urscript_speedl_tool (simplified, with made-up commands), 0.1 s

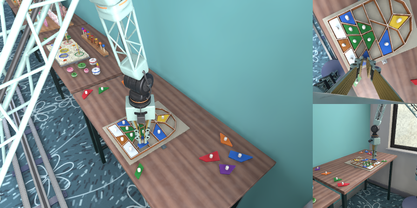R -68 788 645, 0 100 0, 100 0 10, 13. Base. Camera 863, 0 66 75, 100 0 0

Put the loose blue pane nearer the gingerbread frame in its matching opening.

speedl(in_tool([-0.001, -0.001, 0.081, -0.02, -0.01, -0.05]), a=5)
rq_move(238)
set_base([0.000, 0.000, 0.00])
